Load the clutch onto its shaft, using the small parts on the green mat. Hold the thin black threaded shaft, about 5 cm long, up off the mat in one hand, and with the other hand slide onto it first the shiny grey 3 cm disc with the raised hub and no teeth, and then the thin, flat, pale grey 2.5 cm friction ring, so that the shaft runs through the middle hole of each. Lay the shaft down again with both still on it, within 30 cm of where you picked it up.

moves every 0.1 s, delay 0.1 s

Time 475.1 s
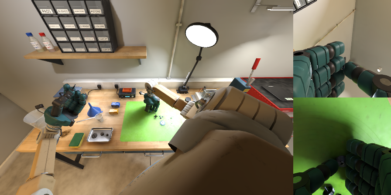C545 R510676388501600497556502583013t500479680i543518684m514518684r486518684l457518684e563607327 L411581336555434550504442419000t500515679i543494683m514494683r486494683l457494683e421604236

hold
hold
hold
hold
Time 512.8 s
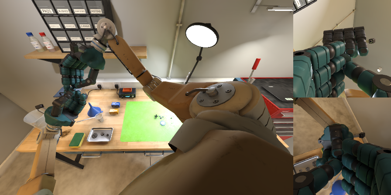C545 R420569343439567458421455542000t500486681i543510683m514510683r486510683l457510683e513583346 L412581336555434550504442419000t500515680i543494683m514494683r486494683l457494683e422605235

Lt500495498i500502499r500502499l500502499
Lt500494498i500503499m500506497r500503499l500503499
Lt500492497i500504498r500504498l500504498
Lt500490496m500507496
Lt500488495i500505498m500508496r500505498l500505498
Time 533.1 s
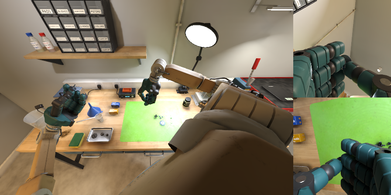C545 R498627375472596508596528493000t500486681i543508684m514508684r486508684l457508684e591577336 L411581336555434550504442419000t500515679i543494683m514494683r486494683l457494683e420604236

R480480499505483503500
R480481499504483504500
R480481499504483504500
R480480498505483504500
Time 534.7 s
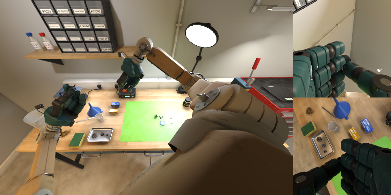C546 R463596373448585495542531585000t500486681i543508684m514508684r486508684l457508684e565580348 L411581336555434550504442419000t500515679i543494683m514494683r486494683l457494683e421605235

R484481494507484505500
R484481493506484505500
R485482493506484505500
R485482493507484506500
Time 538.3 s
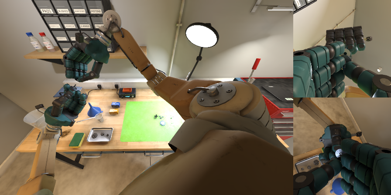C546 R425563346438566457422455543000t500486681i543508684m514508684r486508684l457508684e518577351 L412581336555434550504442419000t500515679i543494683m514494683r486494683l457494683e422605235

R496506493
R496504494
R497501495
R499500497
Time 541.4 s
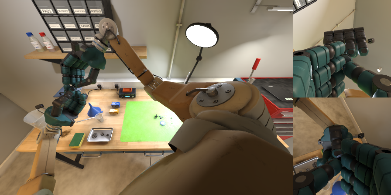C545 R421568343438566457422455544000t500486681i543508684m514508684r486508684l457508684e514582347 L412581336555434550504442419000t500515679i543494683m514494683r486494683l457494683e422605235

hold
R500499498
R499499497
hold
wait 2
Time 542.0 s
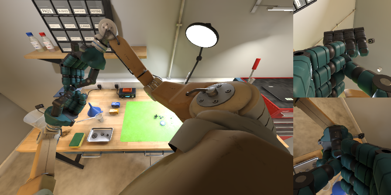C545 R420569343438566457422455544000t500486681i543508684m514508684r486508684l457508684e514583346 L412581336555434550504442419000t500515679i543494683m514494683r486494683l457494683e422605235

Rt500502498i500500499m500500499r500500499l500500499
Rt500498500i500504500m500504500r500504500l500504500
Rt500493500i500509500m500508500r500508500l500509500
Rt500491500i500510500m500510500r500510500l500510500
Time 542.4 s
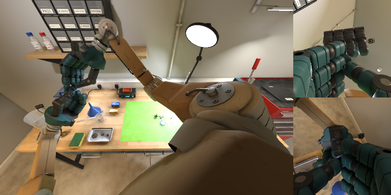C545 R420569343438566457422455543000t500486680i543510684m514510684r486510684l457510684e514583347 L412581336555434550504442419000t500515679i543494683m514494683r486494683l457494683e422605235

hold
hold
hold
hold
hold
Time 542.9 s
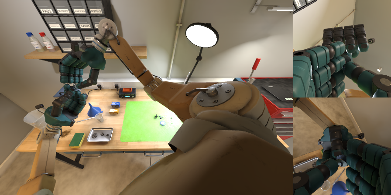C545 R420569343438566457422455543016t500478680i543519683m514519683r486519683l457519683e514583347 L412581336555434550504442419000t500515679i543494683m514494683r486494683l457494683e422605235

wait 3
R502497499
R504495500
R507491503
R510487505
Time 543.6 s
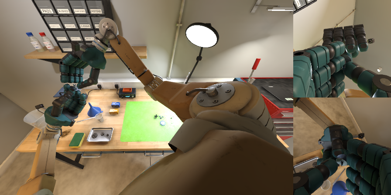C545 R421568343438566457422455543016t500478680i543519683m514519683r486519683l457519683e515582347 L412581336555434550504442419000t500515679i543494683m514494683r486494683l457494683e422605235

R514484507
R516482508
R513485507
R509489504
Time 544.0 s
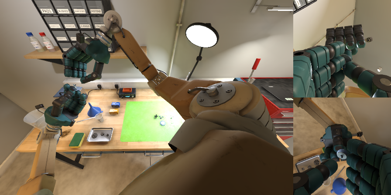C546 R427562347438566457422455543016t500478680i543519683m514519683r486519683l457519683e520577352 L412581336555434550504442419000t500515679i543494683m514494683r486494683l457494683e422605235

R504494500
hold
hold
R500498498
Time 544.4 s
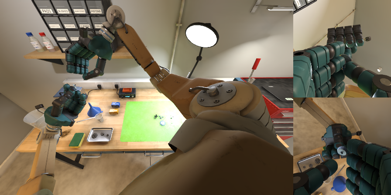C546 R429560348438566457422455543016t500478680i543519683m514519683r486519683l457519683e522574353 L412581336555434550504442419000t500515679i543494683m514494683r486494683l457494683e421605235

hold
hold
L501498498501498500500
L500499499501497502500
L498500500502494503500
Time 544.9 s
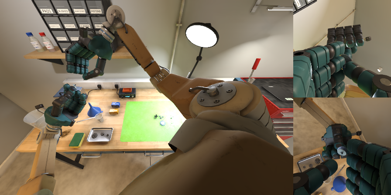C546 R429560348438566457422455543016t500478680i543519683m514519683r486519683l457519683e522574353 L412581336555433551505442419000t500515679i543494683m514494683r486494683l457494683e422605235

L497501501503492505500
L497502502504490506500t500494497r500503499l500503499
L496502503504488507500t500494498m500502499r500502499l500502499
L496503503504487507500t500493497i500503499m500503499r500503499l500503499
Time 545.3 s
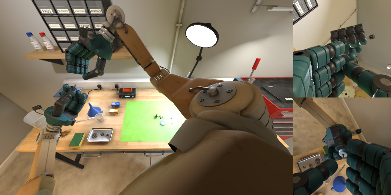C546 R429560348438566457422455543016t500478680i543519683m514519683r486519683l457519683e522574353 L410582338553435554519447417000t500515679i543494683m514494683r486494683l457494683e421605235

L496503503504487507500t500492497i500504499m500504499r500504499l500504499
L496503503504488508500t500490496i500505498m500505498r500505498l500505498
L496503503504488508500t500488495m500506498
L495503502504488508500t500487494i500506497m500506497r500506497l500506497
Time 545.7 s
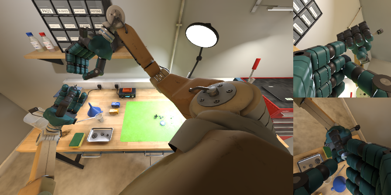C546 R429559348438566457422455543016t500478680i543519683m514519683r486519683l457519683e522574353 L408585341550438560540455420000t500515679i543494683m514494683r486494683l457494683e422606234

L495504502503487508500t500486494
L495504502503488509500m500507497
L496504503503488509500
L495503503503488509500
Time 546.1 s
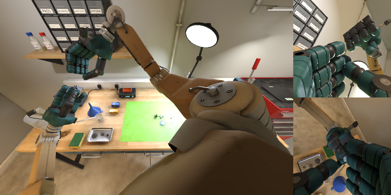C546 R429560348438566457422455543016t500478680i543519683m514519683r486519683l457519683e522574353 L405588343546441566560466427000t500514679i543495683m514495683r486495683l457495683e422607233

L495504502503488509500
L495503502503488509500
L495504501503489509500
L495504501503489509500
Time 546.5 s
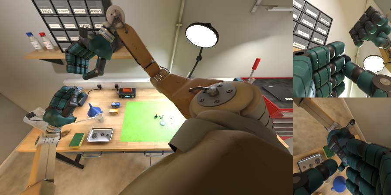C546 R429560348438566457422455543016t500478680i543519683m514519683r486519683l457519683e522574353 L403590345542444571576479439000t500514679i543495683m514495683r486495683l457495683e423608232

R500499498t500497500i500503500m500503500r500503500l500503500 L494504502502489510500
R497501499500502501500t500492500i500508500m500508500r500508500l500508500 L494504502502489510500
R494505499499505501500i500507500m500507500r500507500l500507500 L494504501502489510500
R490511499498508501500 L494505501502489510500
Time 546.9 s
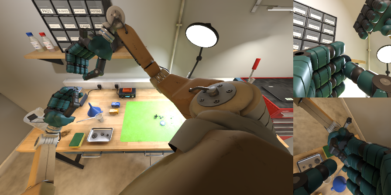C546 R428560349437566458423455544021t500475680i543522683m514522683r486522683l457522683e522575353 L400593347538447576588494452000t500514679i543495683m514495683r486495683l457495683e423608231

R485516499496511501500t500497500 L495504501502489510500
R481520500495514501500 L494504501502489510500
R480523501495516502500 L494504501502490511500
R481524501494517503500 L494505500501490511500
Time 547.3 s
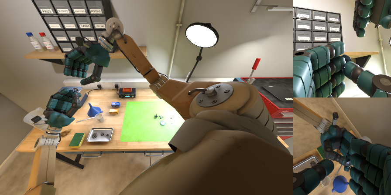C545 R422567350430563465432457559030t500470680i543527684m514527684r486527684l457527684e521583349 L397596349533450580594510468000t500514679i543495683m514495683r486495683l457495683e423609230

R483524501493517503500 L494505500501489511500
R486524501493517503500 L494505500501489511500
R488523502493517503500 L494504500501490511500
R489523502493516504500 L494504500501491511500
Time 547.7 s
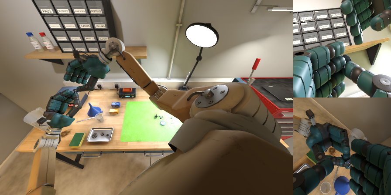C545 R414579351421557478451462578031t500470680i543527684m514527684r486527684l457527684e522595340 L393599350528454584595527483000t500514679i543495683m514495683r486495683l457495683e424610229

R491523502492516504500 L493504500501490511500
R493523502492516504500 L493505500501490512500
R495523502492516504500 L494505500500491512500
R497523502492516504500 L494505500500491512500
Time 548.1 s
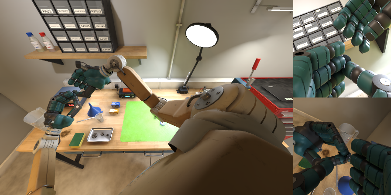C545 R409589353414550492474470592031t500470680i543527684m514527684r486527684l457527684e523607328 L390602351523457587590544498000t500514679i543495683m514495683r486495683l457495683e424611228

R498522502492516504500 L493505499500490512500
R498520502493514504500 L493505499500491512500
R497519502493513503500 L494505499499491512500
R494516501495510502500 L493505499499491512500
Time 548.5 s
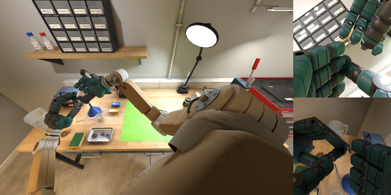C545 R408599356411545507498482598031t500470680i543527684m514527684r486527684l457527684e524616315 L387606352518461590579560510000t500514679i543495683m514495683r486495683l457495683e424611228

R490512500497507502500 L493505498499491512500
R484508499498504501500 L493504498499491512500
R481506498499502500500 L493505498499492512500
R482503497 L494504499500493511500
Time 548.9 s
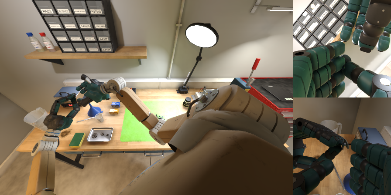C545 R404606357411543514510488599031t500470680i543527684m514527684r486527684l457527684e520619306 L383609353513466593564574518000t500514679i543495683m514495683r486495683l457495683e425612226

R486502497 L495503499500494509500
R490501498 L498501498499495506500
R494500498 L499500498499497504500
R498499498 L501499498500499502500t500489496i500505498r500505498l500505498
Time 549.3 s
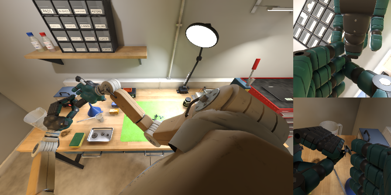C545 R397608357411543514510488599031t500470680i543527684m514527684r486527684l457527684e515619304 L381611353509468594551583523000t500514679i543495683m514495683r486495683l457495683e425613226

Lt500494498i500503499m500504498r500503499l500503499
Lt500497499i500502499r500502499l500502499
L501498499500500500500t500496499m500503498
hold
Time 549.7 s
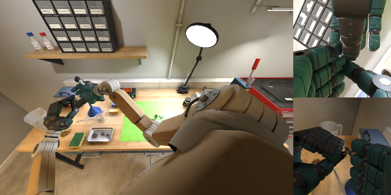C545 R396608357411543514510488599031t500470680i543527684m514527684r486527684l457527684e514618304 L380612353508468595550584524000t500515679i543495683m514495683r486495683l457495683e425613226

Rt500497500i500503500m500503500r500503500l500503500
R500499499
R498499500499501500500
R496499501498501501500t500499500
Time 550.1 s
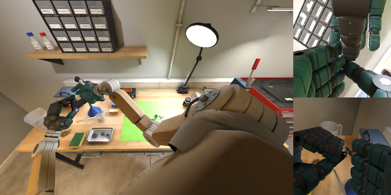C545 R396608357411543514510488599034t500468680i543529684m514529684r486529684l457529684e514618304 L380612353508468595550584524000t500515680i543495683m514494683r486495683l457495683e425612226

R495500501498501501500
R496501501498501500500
R495500500
R496499499
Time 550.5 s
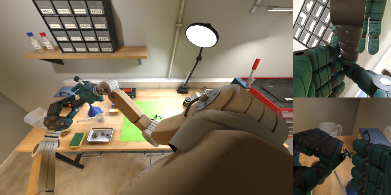C545 R394609358411543514512492599036t500468680i543530684m514530684r486530684l457530684e512618304 L380612353508468595550584524000t500515680i543495683m514494683r486495683l457495683e425612226

R497499499
R499498499
hold
hold
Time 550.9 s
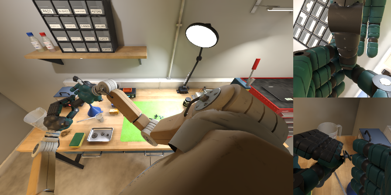C545 R392609358411543514512492599036t500468680i543530684m514530684r486530684l457530684e511617305 L380612353508468595550584524000t500515680i543495683m514494683r486495683l457495683e425612226

hold
R499499499
R498499499
R497499499500501501500
R497500499
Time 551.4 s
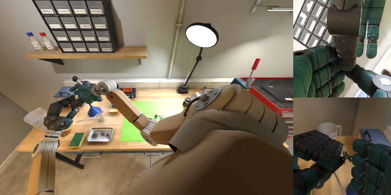C545 R391609358411543515512492599036t500468680i543530684m514530684r486530684l457530684e511617305 L380612353508468595550584524000t500515680i543495683m514494683r486495683l457495683e425612226

R499500499
R500498499
hold
hold
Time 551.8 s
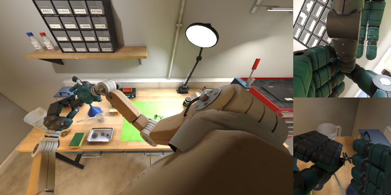C545 R391610358411542515513492599036t500468680i543530684m514530684r486530684l457530684e510617304 L380612353508468595550584524000t500515680i543494683m514494683r486494683l457494683e425612226

R500499498500500499500
R500499498500499499500t500502500i500497500m500497500r500497500l500497500
R500498497t500504499i500498500m500498500r500498500l500498500
Rt500505499
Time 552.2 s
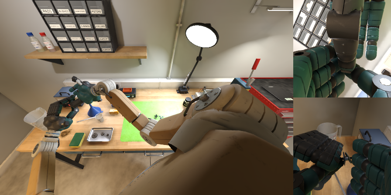C545 R391610358411543514512492599035t500468680i543529684m514529684r486529684l457529684e510617304 L380612353508468595550584524000t500515680i543494683m514494683r486494683l457494683e425612226

R500498498t500506498i500498499m500498499r500498499l500498499
hold
hold
Rt500502500i500499500m500499500r500499500l500499500
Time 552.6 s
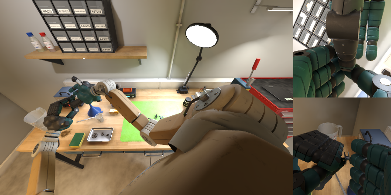C545 R391610358411543514512492599029t500472679i543527683m514527683r486527683l457527683e510617304 L380612353508468595550584524000t500515680i543494683m514494683r486494683l457494683e425612226

Rt500501500
R500499499 Lt500494498
Rt500504499i500499500m500499500r500499500l500499500 Lt500492497i500503499m500504498r500503499l500503499
Rt500507498i500497499m500497499r500497499l500497499 Lt500490496i500504498m500505498r500504498l500504498
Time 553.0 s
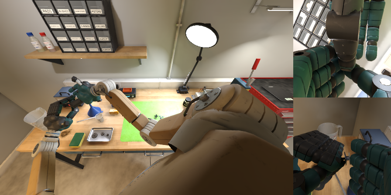C545 R390610358411543514512492599028t500473679i543526683m514526683r486526683l457526683e510617304 L380612353508469595550584524000t500515680i543494683m514494683r486494683l457494683e425612226

Rt500508498 Lt500489495i500505498m500506497r500505498l500505498
Rt500508498i500497500m500497500r500497500l500497500 Lt500488495m500507497
Rt500508498i500497500m500497500r500497500l500497500 Lt500486494i500506498r500506498l500506498
R500499499t500509498 Li500506497
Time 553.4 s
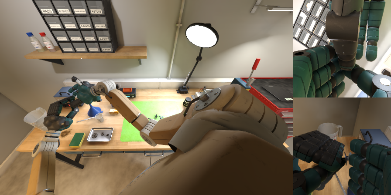C545 R390610358411543514512492599024t500475679i543525683m514525683r486525683l457525683e510617304 L380612353508468595550584524000t500514679i543495683m514494683r486495683l457495683e425612226

Rt500509497
Rt500510497i500496499m500496499r500496499l500496499
L502497497
Rt500511497
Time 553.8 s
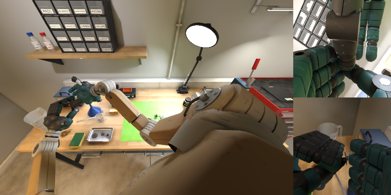C545 R390610358411543514512492599024t500475679i543525683m514525683r486525683l457525683e510617304 L380612353508468595550584524000t500514679i543495683m514495683r486495683l457495683e425612226

Rt500512496
hold
hold
Lt500493498i500503499m500504499r500503499l500503499
Lt500499500i500501500m500501500r500501500l500501500
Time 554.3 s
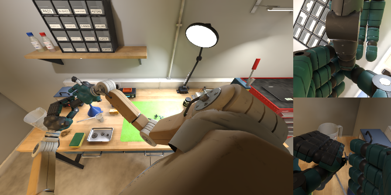C545 R390610357411543514512492599024t500475679i543525683m514525683r486525683l457525683e510617304 L380612353508468595550584524000t500514679i543495683m514495683r486495683l457495683e425612226

Lt500501500i500499500m500499500r500499500l500499500
Lt500502500i500498500m500498500r500498500l500498500
Lt500502499i500498499m500498499r500498499l500498499
Lt500502499i500497499m500497499r500497499l500497499
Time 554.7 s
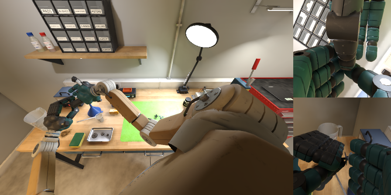C545 R390610358411543514512492599024t500475679i543525683m514525683r486525683l457525683e510617304 L380612353508468595549584524000t500517680i543493683m514493683r486493683l457493683e425612226

Lt500508500i500489500m500491499r500489500l500489500
Lt500510500m500489500
Rt500509497 Lt500510501i500492501m500492501r500492501l500492501
Rt500504499i500498499m500498499r500498499l500498499
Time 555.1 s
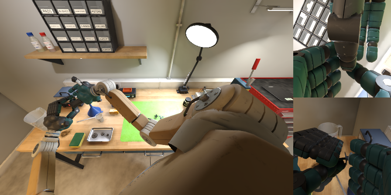C545 R390610358411543514512492599024t500475679i543525683m514525683r486525683l457525683e510617304 L380612353508468594550584524012t500522680i543485683m514485683r486485683l457485683e425613226

Rt500503499i500499499m500499499r500499499l500499499 Lt500500501i500498500m500498500r500498500l500498500
Lt500497500
Ri500499500r500499500l500499500 Lt500495500
Rm500499500
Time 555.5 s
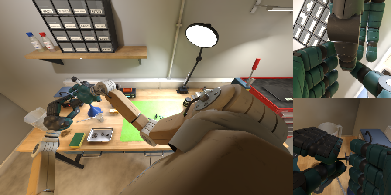C545 R390610358411543514512492599024t500475679i543525683m514525683r486525683l457525683e510617304 L380612353508468595550584524020t500527680i543481683m514481683r486481683l457481683e425613226

hold
hold
hold
hold
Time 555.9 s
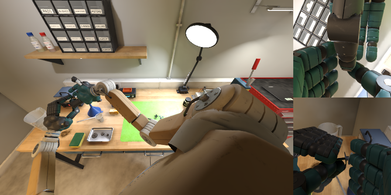C545 R390610358411543514512492599024t500475679i543525683m514525683r486525683l457525683e510617304 L380612353508468595550584524017t500523680i543481683m514481683r486481683l457481683e425613226

hold
hold
R502497499
R503497499
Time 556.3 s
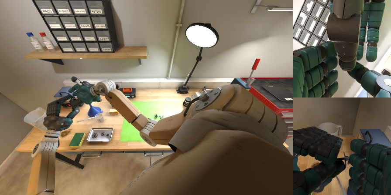C545 R390610358411543514512492599024t500475679i543525683m514525683r486525683l457525683e510617304 L380612353508468595550584524017t500523680i543481683m514481683r486481683l457481683e425613226

R507496500
R511495500
R517494501
R522493501
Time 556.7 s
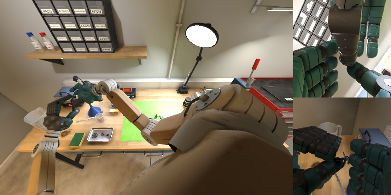C545 R393609358411543514512492599024t500475679i543525683m514525683r486525683l457525683e512617305 L380612353508468595550584524017t500523680i543481683m514481683r486481683l457481683e425613226

R526494502500500499500
R529497504501500498500
R530502507502499496500t500505499i500498499m500498499r500498499l500498499
R532508511503498493500t500507498i500497499m500497499r500497499l500497499
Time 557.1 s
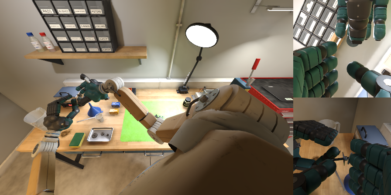C545 R404607360412545515512491599024t500475679i543525683m514525683r486525683l457525683e520619308 L380612353508468595550584524017t500523680i543481683m514481683r486481683l457481683e425613226

R533513513503498491500t500508498m500496499
R534517515503498490500t500507498m500497499
R535518514504497489500t500502500i500499500m500499500r500499500l500499500
R535518513504496488500
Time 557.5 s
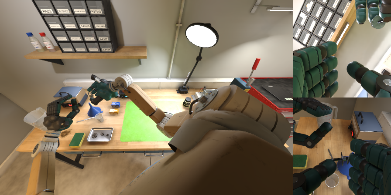C545 R418614366418555515508485599024t500475679i543525683m514525683r486525683l457525683e533617315 L380612353508468595550584524017t500523680i543481683m514481683r486481683l457481683e425612226

R535519512503496487500
R535520511503496486500
R535520510503495486500t500503499
R535520509504494486500t500505498i500498499m500498499r500498499l500498499
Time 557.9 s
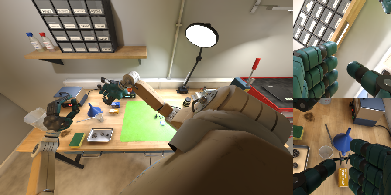C545 R434623371429569513498480598024t500475679i543525683m514525683r486525683l457525683e543614322 L380612353508468595550584524017t500523680i543481683m514481683r486481683l457481683e424612226

R535520508505494486500t500503499
R536520508505495486500t500505498
R536520508505495486500t500504499i500499500r500499500l500499500
R535521507506495486500m500499500
